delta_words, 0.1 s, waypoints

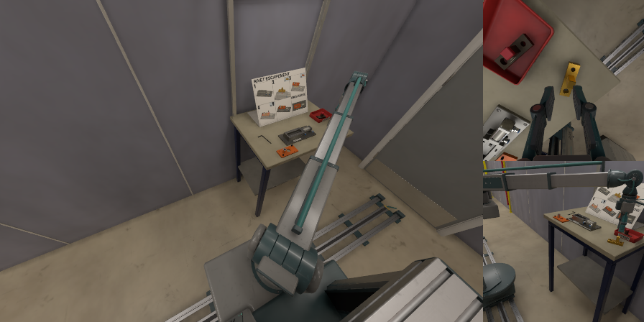R 637 620 908, 0 100 0, 93 0 -36, 28. Base. Camera 1558, 0 77 64, 100 0 0

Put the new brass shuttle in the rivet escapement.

R right 8 down 4 near 12 cw 17 B500500500
